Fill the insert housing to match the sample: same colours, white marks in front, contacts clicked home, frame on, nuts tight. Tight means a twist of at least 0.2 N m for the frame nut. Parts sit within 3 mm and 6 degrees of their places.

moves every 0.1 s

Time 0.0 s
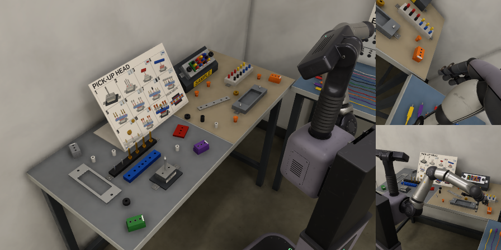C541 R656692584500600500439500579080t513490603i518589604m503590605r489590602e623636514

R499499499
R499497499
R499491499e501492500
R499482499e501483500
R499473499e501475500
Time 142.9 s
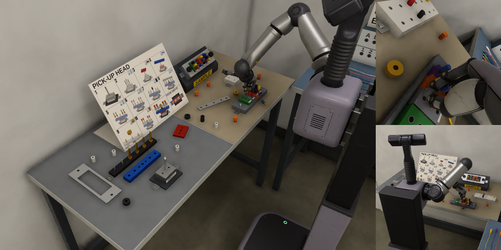C541 R570732581500600500560500580000t512537602i519539603m505538553r491536547e608636573

Rt503502499i498497498m500500502r500499502
R500498498t504495501i499508501m500500504r500499504
Rt504489502i498515502m500499508r500498508
Rt503489502i498514502
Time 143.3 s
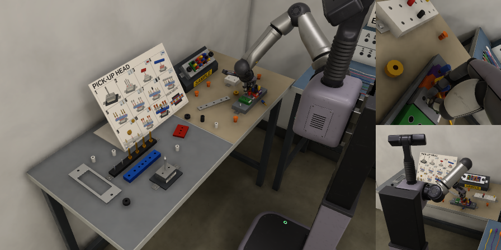C541 R570731581500600500560500580000t511531603i514546604m505537557r491535551e608635573

Rt501492502i498509501m500499505
Rm500500502
Ri499502500
hold
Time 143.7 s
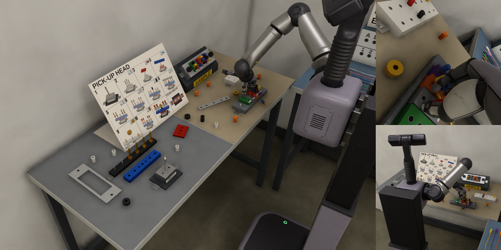C541 R570731581500600500560500580009t512523605i513554605m505537562r491534555e608635573

hold
R500499499i500502501
hold
R499493503i500502501
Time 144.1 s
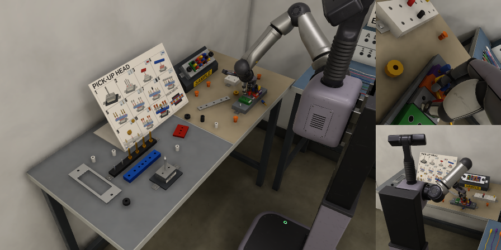C541 R570731581500600500560500580010t512523605i513555606m505537562r491534555e608635573

R499482509
R497477523
R495481540
R493489554i500499499
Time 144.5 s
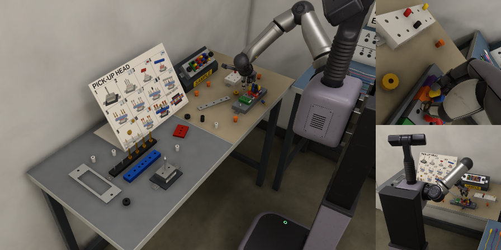C541 R569727586500600500560500580011t512523605i513556606m505537562r491534555e612634573

R491496563
R491499566
R491499567
R492499567
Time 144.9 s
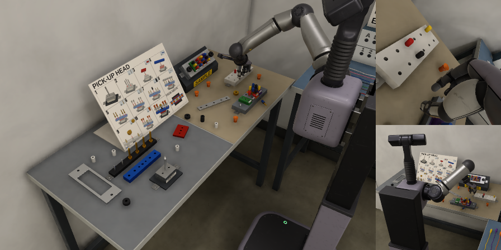C541 R566725605500600499560501580010t512523605i513555605m505537562r491534555e612638576

R492499567
R492501561
R493506551
R495512536
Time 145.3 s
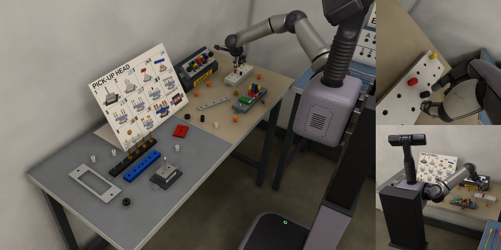C541 R563726628500600499560501580010t512523605i513555605m505537562r491534555e608646578

R497519521
R498523510
R499525504
R500521501
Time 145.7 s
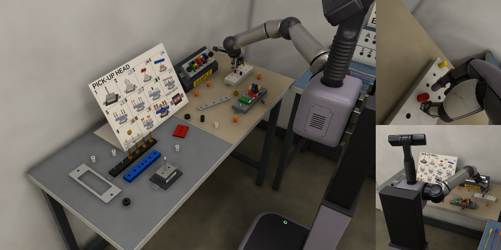C541 R562733634500600500560500580010t512523605i513555605m505537562r491534555e604653578

R500513499
hold
hold
hold
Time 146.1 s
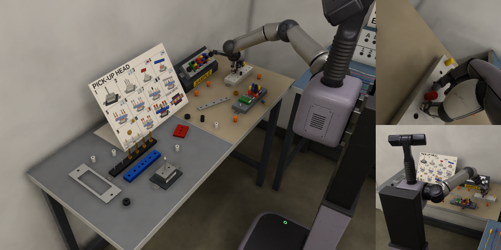C541 R562736634500600500560500580010t512523605i513555605m505537562r491534555e603655578

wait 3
R501498499t500505500i500497500
Rt500506500i500496500
hold
Rt500505500i500496500
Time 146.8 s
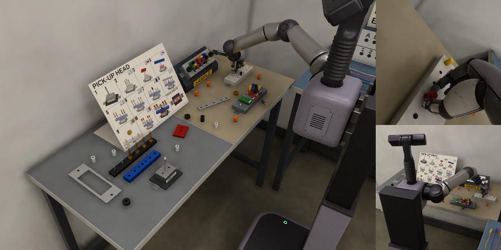C541 R562736634500600500560500580003t513528605i513552605m505537562r491534555e604655578

Rt500505500i500496500
Rt500501499i500498500
Rt501505498i501496499
Rt501508497i501493497m500500497r500500497
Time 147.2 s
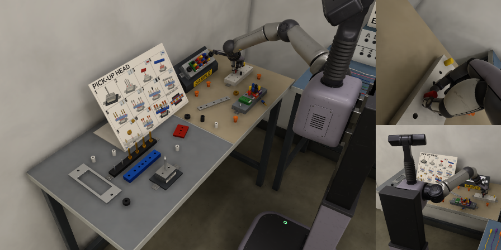C541 R562736634500600500560500580002t513529605i513551606m505537562r491534555e604655578

R501497499
R501484498t500508498i501493498
R501469498m500500497r500500498
R501455494r500500498
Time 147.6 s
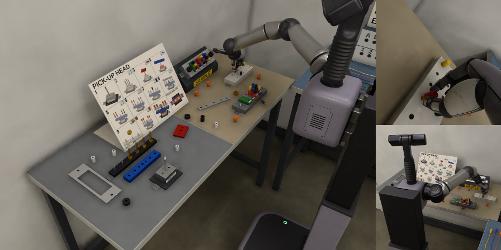C541 R562732634500600500560500580001t512530604i513550605m505537559r491534552e605652578

R502451486m500500497r500500498
R504460469
R506473451t501507498m500500498r500501498
R507486438
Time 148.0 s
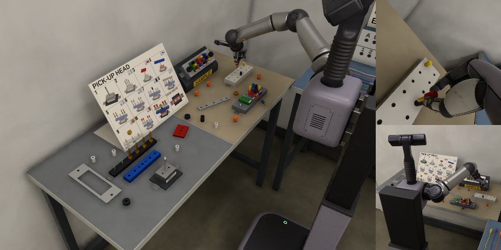C541 R563720627499600500560500580001t512530604i513550605m505537556r491534550e611642577

R508493431
R509498429
R509499428e506478489
R509499427
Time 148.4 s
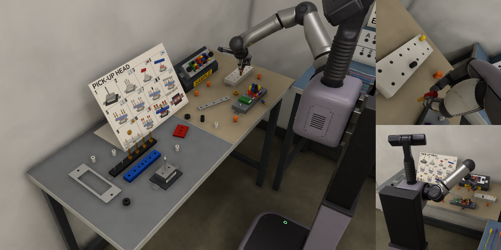C541 R566718608499600501560500580001t512530604i513550605m506537555r491535549e615634575

R509499427
R509500427
R509501430
R508506439
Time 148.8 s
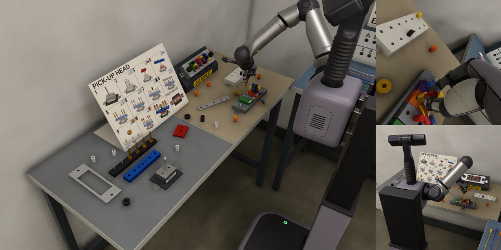C541 R569718583499600501560500580001t512530604i513550605m506537555r491535549e614629571

R506512451
R504519468
R502523482
R501519492
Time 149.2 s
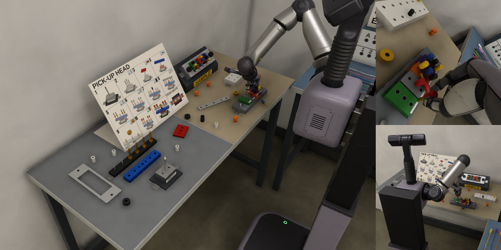C541 R571723570500600500560500580001t512530604i513550605m506537555r491535549e609629569

hold
hold
hold
hold
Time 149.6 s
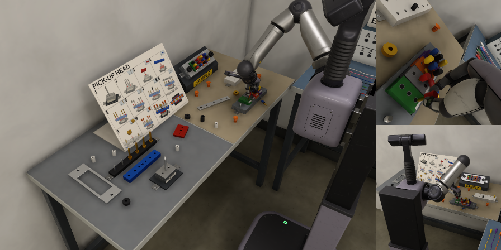C541 R571726570500600500560500580001t512530604i513550605m506537555r491535549e607630569

R500501500
R500503500
R500507500
R500509500
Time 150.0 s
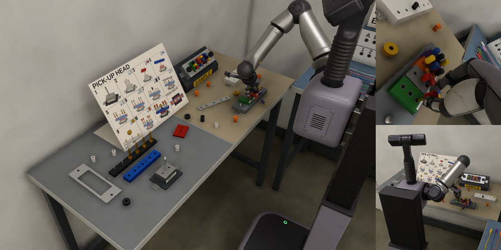C541 R571727570500600500560500580001t512530604i513550605m506537555r491535549e607631569

R500508499
Rt502507498m500500499r500501499
hold
hold
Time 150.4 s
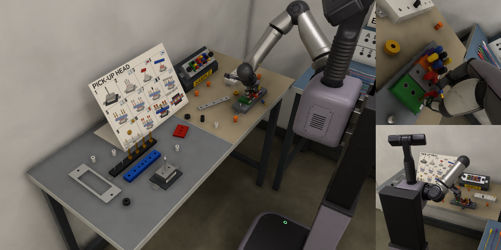C541 R571729570500600500560500580001t513530605i513550605m506537555r491536548e606632569

hold
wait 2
R500500500
hold
hold
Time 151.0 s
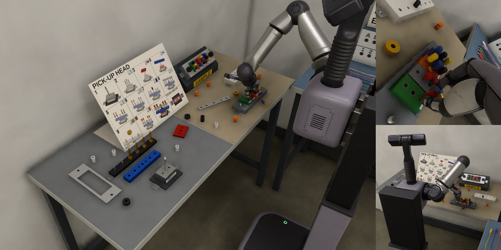C541 R571729570500600500560500580001t513530605i513550605m506537554r491536548e606632569

R499502499t502511496i502489496
R499504498t502515494i503485494
R499507498m500501499
R499508498t502515495i502485494r500500499
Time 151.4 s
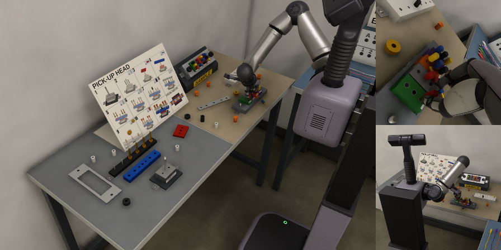C541 R571730570500600500560500580000t513531604i515549605m506537554r491536548e605632569

R499507499
R499506499m500500499
hold
Rt502512496i501489496
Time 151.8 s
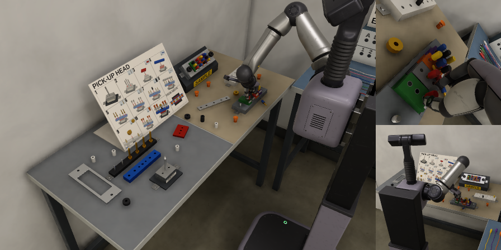C541 R571731570500600500560500580000t513531604i514549605m506538553r491536547e604633569

R500501499t501504499i501496499
R500500499t500499500i500501500m500500501
Rt500498500i500502500
Rt500497500i500503500
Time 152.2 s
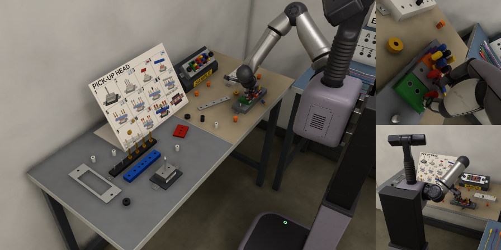C541 R571731570500600500560500580003t513529605i514551605m506538553r491536547e604633569

Rt500496500i500504500
Ri500503500
Rt500497500m500499503r500499503
Ri499501500m500500505r500498505
